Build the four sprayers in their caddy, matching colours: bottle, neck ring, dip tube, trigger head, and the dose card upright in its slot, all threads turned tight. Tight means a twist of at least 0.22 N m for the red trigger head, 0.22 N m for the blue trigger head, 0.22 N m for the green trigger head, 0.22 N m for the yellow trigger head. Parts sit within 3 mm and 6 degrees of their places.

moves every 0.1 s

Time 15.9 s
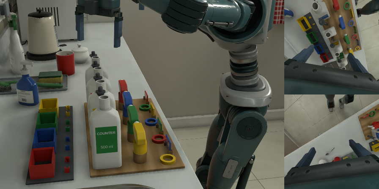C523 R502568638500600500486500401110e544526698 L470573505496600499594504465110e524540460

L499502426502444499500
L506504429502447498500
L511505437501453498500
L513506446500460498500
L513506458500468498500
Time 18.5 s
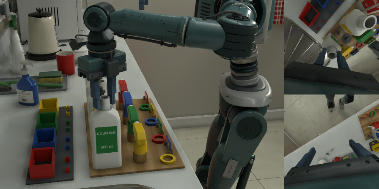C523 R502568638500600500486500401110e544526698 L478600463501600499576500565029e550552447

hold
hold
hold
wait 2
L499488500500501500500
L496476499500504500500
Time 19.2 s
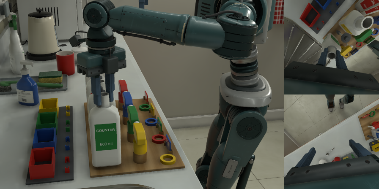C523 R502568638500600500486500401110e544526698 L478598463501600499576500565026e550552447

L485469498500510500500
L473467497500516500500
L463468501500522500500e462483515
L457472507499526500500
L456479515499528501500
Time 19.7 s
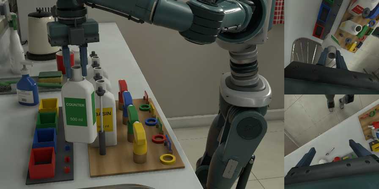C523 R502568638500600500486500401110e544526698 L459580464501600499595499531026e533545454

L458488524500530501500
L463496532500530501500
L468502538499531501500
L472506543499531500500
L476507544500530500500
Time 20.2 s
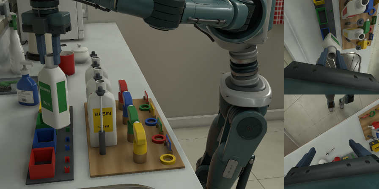C523 R502568638500600501486500401110e544526698 L442579482501600498598499478026e513541469

L477509546500530500500
L477511548500530500500
L478512550500527500500
L480512548500523501500
L485510537500517501500
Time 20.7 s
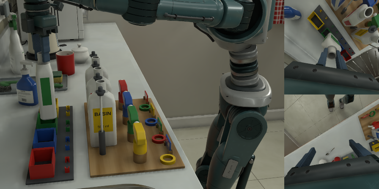C523 R502568638500600500486500401110e544526698 L429586510500600498570498429026e500542486

L490508526501510500500
L495504514501505500500
hold
L500500500
hold
hold
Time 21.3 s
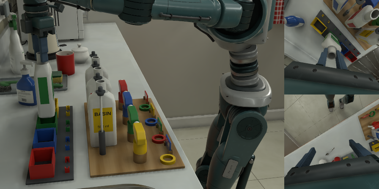C523 R502568638500600500486500401110e544526698 L427588515500600499565499424026e497543492

L499504498500499500500
L498508496
L498512497
L499515499
L500519500
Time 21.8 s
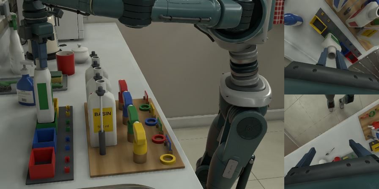C523 R502568638500600500486500401110e544526698 L426593514500600499566499425026e497545492

L500522500
L500518499
L500513500
hold
L500502500
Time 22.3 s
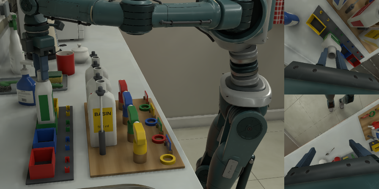C523 R502568638500600500486500401110e544526698 L426601514500600499566499425026e497549491

hold
hold
L500500500499500500516
hold
hold
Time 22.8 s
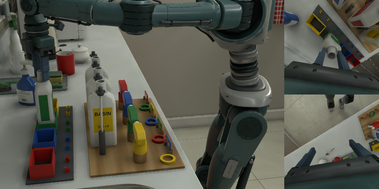C523 R502568638500600500486500401110e544526698 L426601514500600498566499425041e497549491

hold
hold
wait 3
L500487500
L501473500500498500500
L505463501500487500500
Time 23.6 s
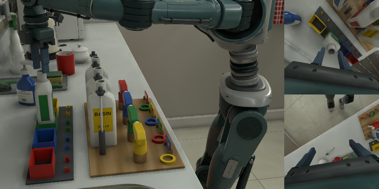C523 R502568638500600500486500401110e544526698 L426593514500600498569499428042e497546491

L511461501500476499500e505479496
L518468500500471500500
L525480501500469500500
L528491502501469499500
L528498503500469500500
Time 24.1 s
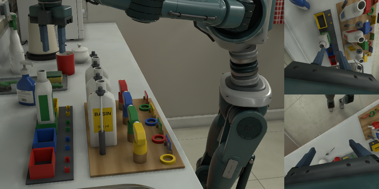C523 R502568638500600500486500401110e544526698 L438581515500600499597499476042e502539483

L529504503500468500500
L529507503501467500500
L528508503501468499500
L529509504500469499500
L531511504500468500500
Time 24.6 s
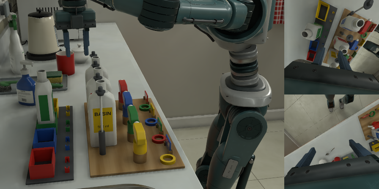C523 R502568638500600500486500401110e544526698 L455585517500600499593500536042e510542472

L533511504500469500500
L532510504500475499500
L527507504500482499500e512500489
L514504503500490500500
L504501501
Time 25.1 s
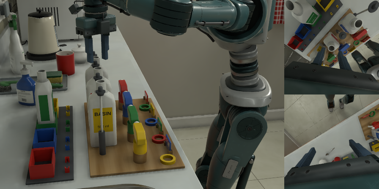C523 R502568638500600500486500401110e544526698 L468589519500600499575501566042e517543465

hold
hold
hold
hold
L499509500501501500500
L499519500
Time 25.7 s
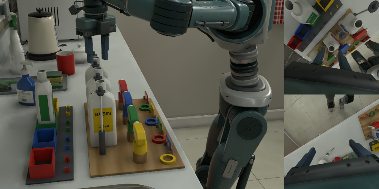C523 R502568638500600500486500401110e544526698 L468590519500600499575500566042e517544464

L500523499
L500522500
L500517500
L500510500
L500504500
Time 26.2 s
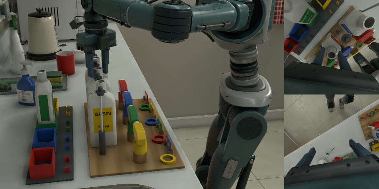C523 R502568638500600500486500401110e544526698 L468600519500600499576500565042e517547464

L500501500
L500500500500500500460
L500500500500500500460
L500500500500500500460
hold
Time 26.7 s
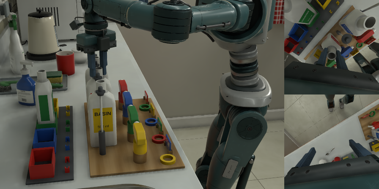C523 R502568638500600500486500401110e544526698 L468601519500600499576500565027e517547464

hold
hold
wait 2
L499489500500502499500
L496478500500504499500
L485473499501509500500
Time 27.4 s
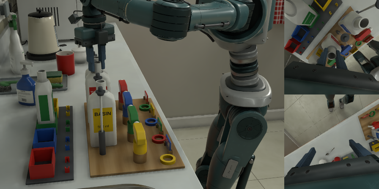C523 R502568638500600500486500401110e544526698 L466595519501600500579499562026e517546465

L475473497500515501500
L468475491500520500500
L465478484500524500500e488489514
L469484475500527501500
L477490466500528501500
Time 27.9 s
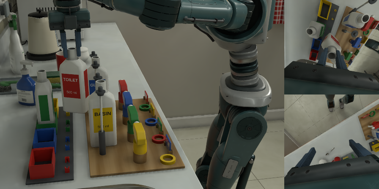C523 R502568638500600500486500401110e544526698 L449583510501600500597499522026e511541471

L483496459500529501500
L487500457500530501500
L489502456499531500500
L490504455499532500500
L491505453500532500500
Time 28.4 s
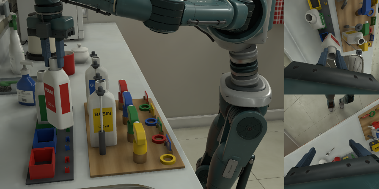C523 R502568638500600500486500401110e544526698 L443584485502600500593498465026e513542469

L491506452500531501500
L489507451499529501500
L488507452499525500500
L489506460499519500500
L492505473499512501500
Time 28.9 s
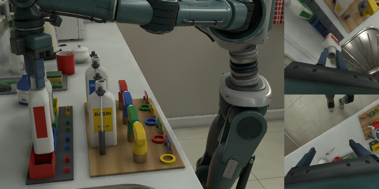C523 R502568638500600500486500401110e544526698 L437587460502600499569499427026e510543471

L495503486499506501500
L498500496
hold
hold
L500504500
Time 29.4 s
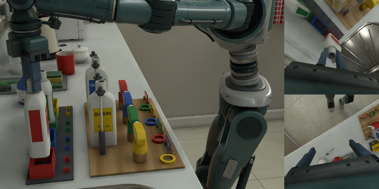C523 R502568638500600500486500401110e544526698 L436588458501600499566498425026e509543473

L500509500501500499500
L500513500
L500515500
L500520500
L500522500
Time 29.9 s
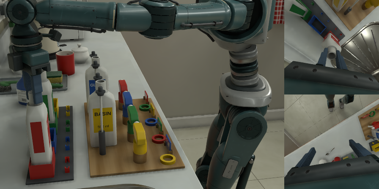C523 R502568638500600500486500401110e544526698 L437595458502600499566498425026e509547472

L500519500
L500512500
L500505500
hold
hold
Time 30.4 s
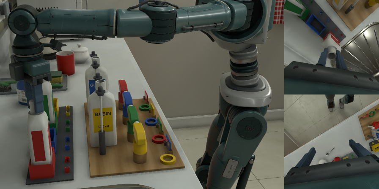C523 R502568638500600500486500401110e544526698 L437601458502600499566498425026e509549472

L500500500500500500516
hold
hold
hold
hold
hold
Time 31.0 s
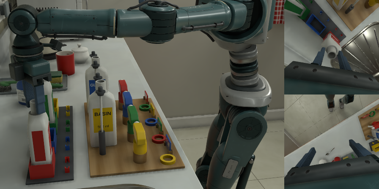C523 R502568638500600500486500401110e544526698 L437601458502600499566498425042e509549472

L500487500
L501472501500498500500
L505465504500490500500
L510464507500481500500
L518472512500474500500e518488483
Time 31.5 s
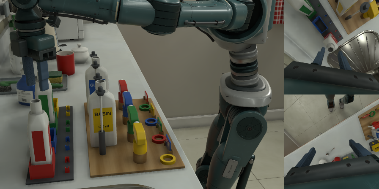C523 R502568638500600500486500401110e544526698 L440585460501600500580499440042e511544470

L524481517500469500500
L527490520500467500500
L527497522500467500500
L526503523500467499500
L525505523501467499500
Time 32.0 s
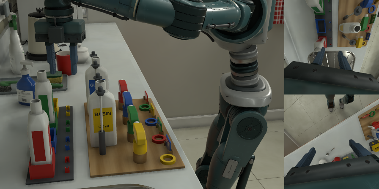C523 R502568638500600500486500401110e544526698 L454583472501600499600499498042e524544459

L525507524501467500500
L526508524500467500500
L527509526500467499500
L528510528501467499500
L525510526501474500500
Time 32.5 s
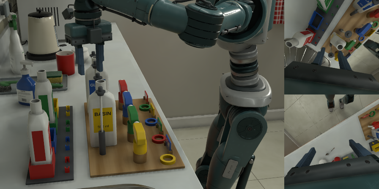C523 R502568638500600500486500401110e544526698 L469587487500600499582500557042e533547454

L521509521501482500500
L512505512501491499500
L503502504500497499500
hold
L500500500
L500501500
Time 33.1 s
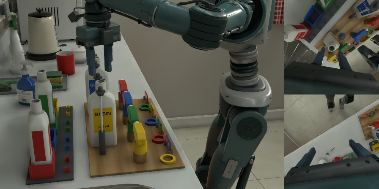C523 R502568638500600500486500401110e544526698 L473589491501600499575500566042e535548453

L500509500501501500500
L499518500
L499522500e503500499
L500522500e502500499
L500516500
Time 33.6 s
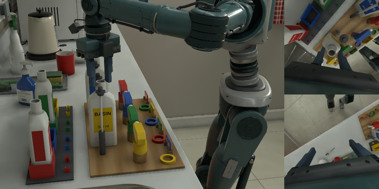C523 R502568638500600500486500401110e544526698 L473598491501600500576499566042e536549452

L500511500
L500505500
hold
hold
L500499500500501500460
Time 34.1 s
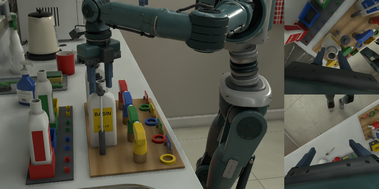C523 R502568638500600500486500401110e544526698 L473601491501600500576499565042e536549452

L500500500500501500460
L500500500500500500460
hold
hold
hold
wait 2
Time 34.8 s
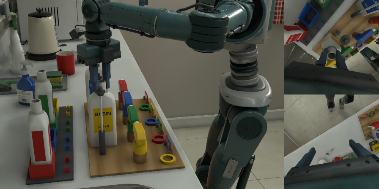C523 R502568638500600500486500401110e544526698 L473601491501600500576499565026e536549452

L499490500500501500500
L496479499500503500500
L485475498500507500500
L474475497500512500500
L464477499500517500500
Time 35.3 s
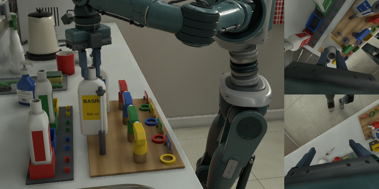C523 R502568638500600500486500401110e544526698 L464589490501600500584499554026e531547455

L460480502500520500500
L467485511499520501500
L476490521499519501500
L484493534500523501500
L488494545500527500500
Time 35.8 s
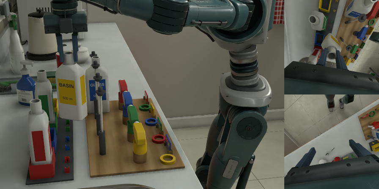C523 R502568638500600501486500401110e544526698 L450583502501600499599499514026e515542466

L491496549500529500500e477493525
L492498550500530500500e479492526
L490499551501531501500
L487500550501530500500
L479504547500529500500
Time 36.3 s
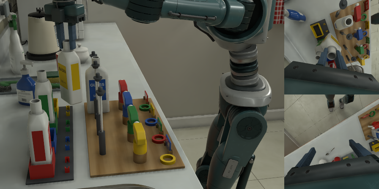C523 R502568638500600501486500401110e544526698 L443582530501600499590498457026e502539483

L471507541500527501500
L464510531500524501500
L460511520500519501500
L464509511500514500500
L471507503500510501500
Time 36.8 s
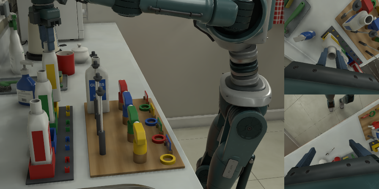C523 R502568638500600501486500401110e544526698 L424587543502600499568498427026e492541511

L483504499
L495500498500501501500
L499499498
hold
hold
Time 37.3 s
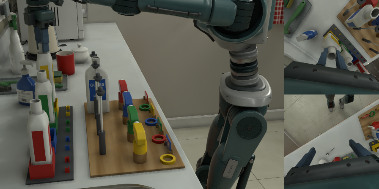C523 R502568638500600500486500401110e544526698 L421588542501600499566499425026e491542518

L500504500
L500509499499500500500
L500513499
L500515500
L500519500
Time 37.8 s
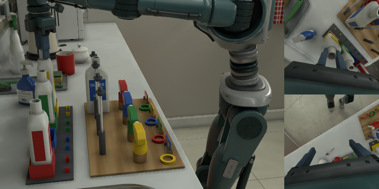C523 R502568638500600500486500401110e544526698 L421594542501600498566498425026e491544517

L500522500
L500519500
L500512500
L500506500
hold
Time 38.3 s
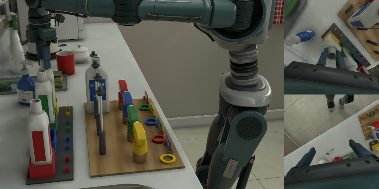C523 R502568638500600500486500401110e544526698 L421601542501600498566498425026e490548515

hold
L500500500500500500516
hold
hold
hold
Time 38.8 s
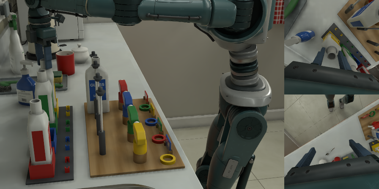C523 R502568638500600500486500401110e544526698 L421601542501600498566498425042e490548515

hold
hold
L500487500
L500473500500498500500
L504465500500488500500
L510463501500478500500
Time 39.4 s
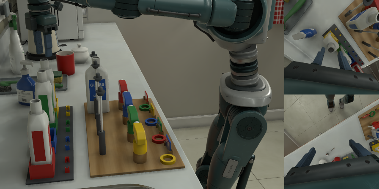C523 R502568638500600500486500401110e544526698 L422589542501600498575499434042e491543515

L517469501500472500500
L524479502500469500500
L528490502500468499500
L529498503500468499500
L529504503500467500500
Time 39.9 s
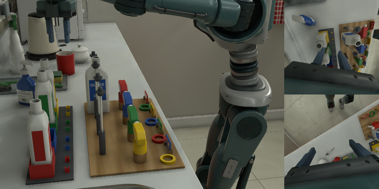C523 R502568638500600500486500401110e544526698 L436582544500600498599499488042e494539501

L529507503500467500500
L529508504501468500500e508500479
L530509504501468500500
L532509504500468499500
L533509504500469499500
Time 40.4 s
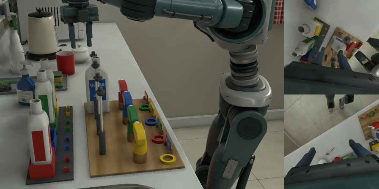C523 R502568638500600500486500401110e544526698 L453586546500600499588500547042e499539489

L531509503500475500500
L526508503500482500500
L515504502500490499500
hold
hold
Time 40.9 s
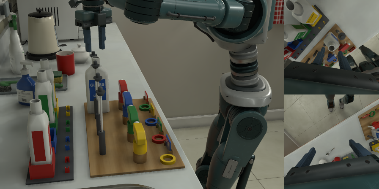C523 R502568638500600500486500401110e544526698 L463589547500600499575500566042e501540484

L500500500
L500502500
L500510500
L500518501501500500500
L500522501
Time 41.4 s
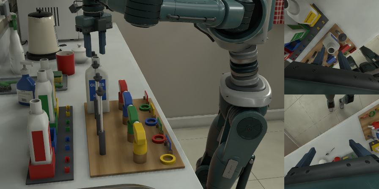C523 R502568638500600500486500401110e544526698 L463594547501600500575500566042e501542484

L499522500
L500517500
L500510500
L500504500
hold
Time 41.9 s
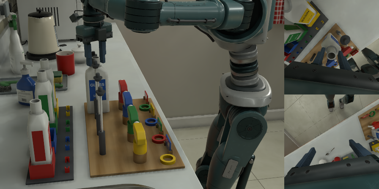C523 R502568638500600500486500401110e544526698 L463601547501600500575500566042e501546483

L500500500500500500460
L500500500500500500460
L500500500500500500460
hold
hold
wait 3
